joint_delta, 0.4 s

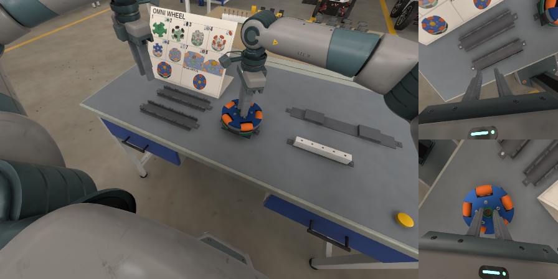R joints 94 -2 -91 78 -86 89 136, 590 137 91, 0 0 -100, 82 57 0, 28. L joints 113 73 -99 108 100 -100 18, 510 475 183, 0 0 -100, -30 -95 0, 35. Torso joints 607. Base. Camera 122 37 524, 54 27 -80, 45 -89 0

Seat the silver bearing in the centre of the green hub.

R509510506514507507505500 L500500500501500500500500 B500500500
